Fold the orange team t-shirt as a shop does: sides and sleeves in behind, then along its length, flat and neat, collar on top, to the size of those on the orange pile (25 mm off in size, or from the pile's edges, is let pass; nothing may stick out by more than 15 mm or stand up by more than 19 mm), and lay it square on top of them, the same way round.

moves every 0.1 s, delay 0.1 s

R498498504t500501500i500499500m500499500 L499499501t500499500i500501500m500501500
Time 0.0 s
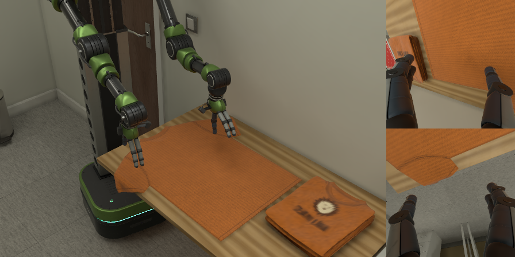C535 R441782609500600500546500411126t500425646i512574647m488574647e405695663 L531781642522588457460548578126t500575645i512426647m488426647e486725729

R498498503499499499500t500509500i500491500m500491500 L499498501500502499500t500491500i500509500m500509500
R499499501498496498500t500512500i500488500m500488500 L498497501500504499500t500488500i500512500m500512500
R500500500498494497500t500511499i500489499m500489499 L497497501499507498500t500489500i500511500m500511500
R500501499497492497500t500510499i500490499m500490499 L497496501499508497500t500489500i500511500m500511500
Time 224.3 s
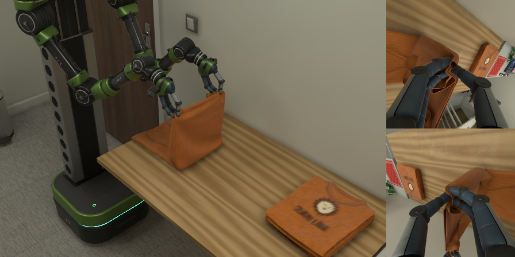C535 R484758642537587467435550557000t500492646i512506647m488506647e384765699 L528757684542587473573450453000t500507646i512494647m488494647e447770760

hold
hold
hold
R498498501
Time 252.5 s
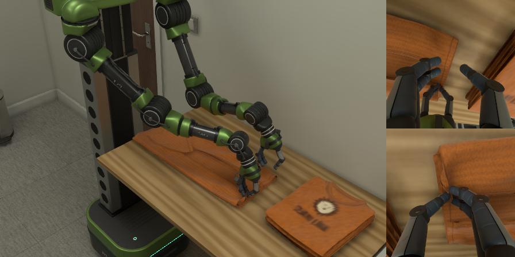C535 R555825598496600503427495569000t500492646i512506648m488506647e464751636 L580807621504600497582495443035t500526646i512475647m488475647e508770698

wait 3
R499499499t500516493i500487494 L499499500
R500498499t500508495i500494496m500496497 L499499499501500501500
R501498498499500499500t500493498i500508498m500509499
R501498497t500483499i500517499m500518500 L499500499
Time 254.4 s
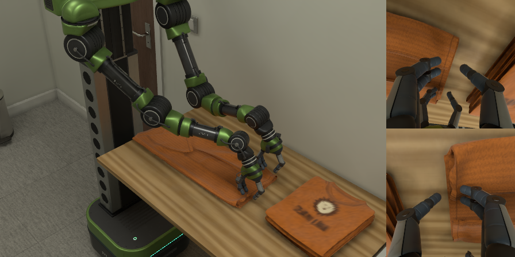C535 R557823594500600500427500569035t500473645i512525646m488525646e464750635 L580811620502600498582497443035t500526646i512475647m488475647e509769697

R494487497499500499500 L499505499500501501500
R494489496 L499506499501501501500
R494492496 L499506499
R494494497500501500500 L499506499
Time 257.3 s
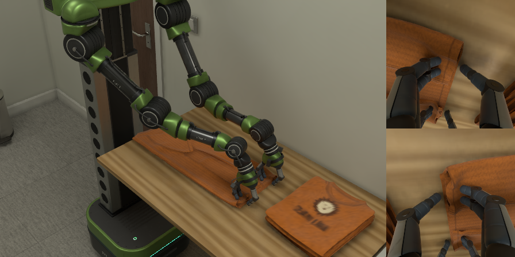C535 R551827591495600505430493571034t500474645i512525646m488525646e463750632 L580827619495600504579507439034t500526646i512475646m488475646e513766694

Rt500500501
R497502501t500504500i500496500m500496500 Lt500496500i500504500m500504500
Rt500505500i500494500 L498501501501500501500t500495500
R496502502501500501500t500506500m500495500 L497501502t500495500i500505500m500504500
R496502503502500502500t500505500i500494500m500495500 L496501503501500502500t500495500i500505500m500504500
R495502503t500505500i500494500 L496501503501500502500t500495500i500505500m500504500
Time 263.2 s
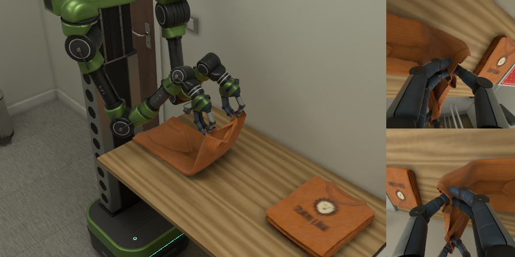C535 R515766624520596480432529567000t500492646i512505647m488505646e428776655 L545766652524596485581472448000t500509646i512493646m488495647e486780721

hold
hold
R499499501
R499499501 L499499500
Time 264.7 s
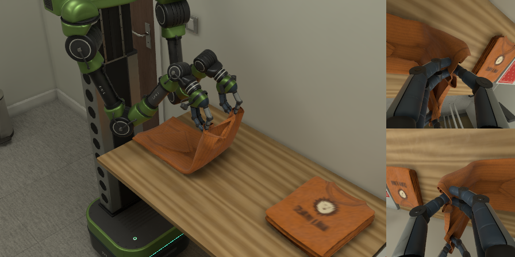C535 R512763627522595478432531566000t500492646i512505647m488505646e427776656 L542763655526595483580469449000t500509646i512493646m488495647e485780722

R497498502500500499500 B468500500
B456500500
B447500500
B441500499
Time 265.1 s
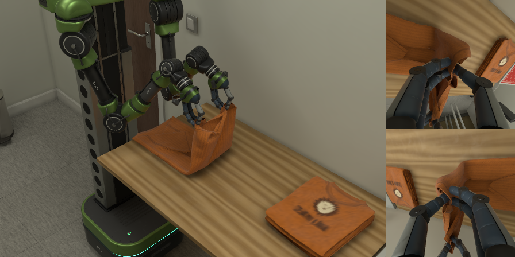C535 R502763638522595478432531566000t500492646i512505647m488505646e418777665 L532763666526595483580469449000t500509646i512493646m488495647e477780732

B440500499
B442500500
B447500500
B454500500
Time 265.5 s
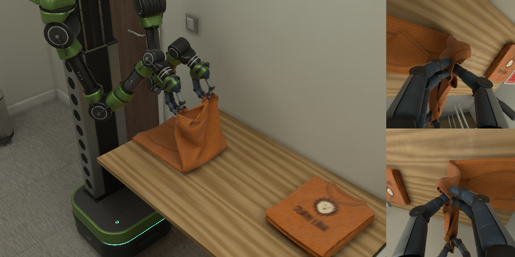C535 R484763658522595478432531566000t500492646i512505647m488505646e401777684 L514763685526595483580469449000t500509646i512493646m488495647e459780750

B465500500
B477500500
hold
hold
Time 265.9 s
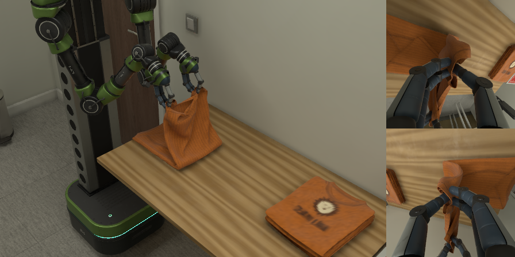C535 R474762668523595478432532566000t500492646i512505647m488505646e390776696 L504762696526595483580469449000t500509646i512493646m488495647e448780762

hold
hold
hold
hold
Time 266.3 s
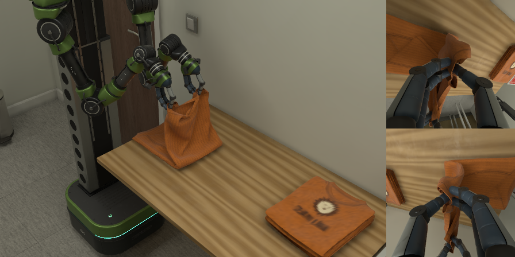C535 R476763666522595478432531567000t500492646i512505647m488505646e390776696 L506763694526595484580470449000t500509646i512493646m488495647e449780762

hold
hold
hold
hold
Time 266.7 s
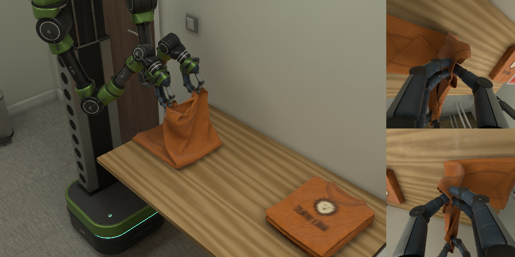C535 R475763667522595478432531567000t500492646i512505647m488505646e390777696 L505763695526595483580469449000t500509646i512493646m488495647e448780762

hold
hold
hold
hold
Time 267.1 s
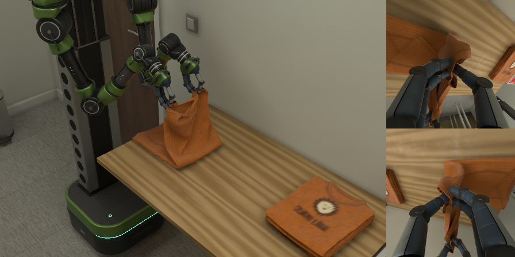C535 R475763667522595478432531567000t500492646i512505647m488505646e390777696 L505763695526595483580469449000t500509646i512493646m488495647e448780762

hold
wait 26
R500499500 L500499500
R501499499 L501499499 B498500500
R502499497 L502499497 B496499500
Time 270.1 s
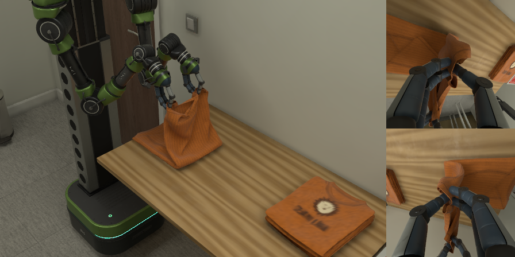C535 R475763667522595478432531567000t500492646i512505647m488505646e390776696 L505763695526595483580469449000t500509646i512493646m488495647e448780762

R503499496 L503499496 B494499500
R505499495 L505499495 B492499500
R507500493 L507499493 B491499500
R509499492 L509499492 B490499500
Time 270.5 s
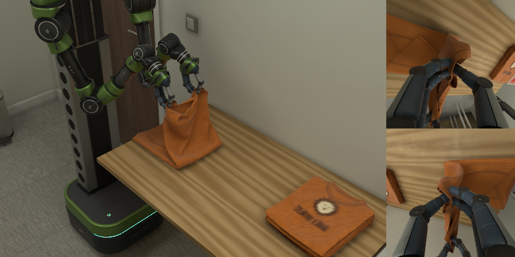C535 R474763667522595478432531567000t500492646i512505647m488505646e389776697 L504763695526595483580469449000t500509646i512493646m488495647e447780763

R511499490 L511499490 B488499500
R512499489 L512499489 B487498500
R512499489 L513499489 B486498500
R513499488 L514499488 B485498500
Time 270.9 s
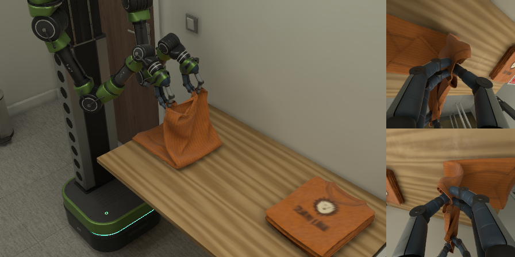C535 R474763668522595478432531567000t500492646i512505647m488505646e388775699 L504763695526595483580469449000t500509646i512493646m488495647e446779763

R515499487 L514499487 B485498500
R515499487 L515499487 B485498501
R516500486 L515499486 B484498501
R516500486 L516499486 B484498500
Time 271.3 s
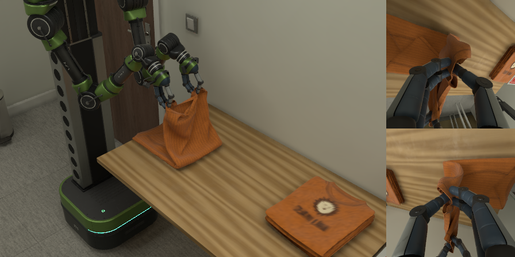C535 R474763668522595478432531566000t500492646i512505647m488505646e387773702 L504763696526595484580470449000t500509646i512493646m488495647e444778763

R515499487 L515499487 B484498500
R514499487 L515499487 B485498500
R514499487 L514499487 B486498500
R513499487 L514499488 B487498500
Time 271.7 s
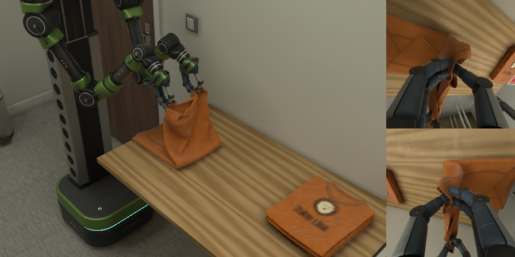C535 R474763668522595478432531566000t500492646i512505647m488505646e385772705 L504763696526595484580469449000t500509646i512493646m488495647e442777764

R513499488 L513499488 B487499500
R511499490 L511499490 B488499500
R510499492 L510499492 B490499500
R508499493 L508499493 B492499500
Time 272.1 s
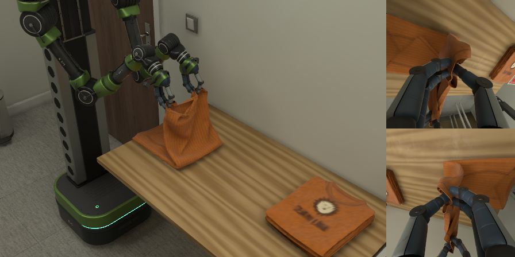C535 R474763668522595478432531566000t500492646i512505647m488505646e384770706 L504763695526595483580469449000t500509646i512493646m488495647e440775764

R506500493 L507499493 B493499500
R505499494 L505499494 B495499500
R503499497 L503498497 B497499500
L501499498
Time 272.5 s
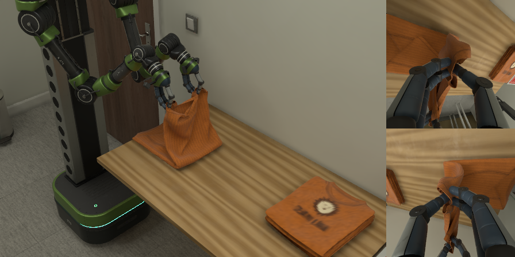C535 R474763667522595478432531566000t500492646i512505647m488505646e384768707 L505763695526595483580469449000t500509646i512493646m488495647e439774764

hold
R500499500
hold
L499499501
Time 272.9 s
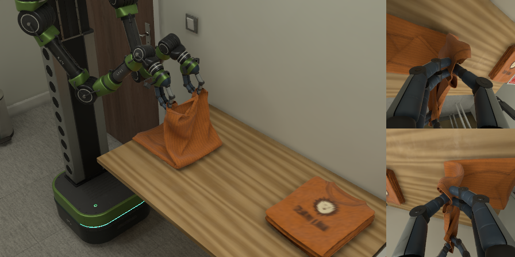C535 R475763667522595478432531566000t500492646i512505647m488505646e384768707 L505763694526595483580469449000t500509646i512493646m488495647e439774764

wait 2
R495500504499500499500t500519490i500485492m500486493 L496500504499500498500t500482490i500513494m500514493
R492502507497500497500t500522488i500482491m500484492 L493502508498500497500t500479489i500516493m500516492
R488503511496500496500 L489503512497500495500t500478488m500517491
R485505514495500495500 L487503515496500494500
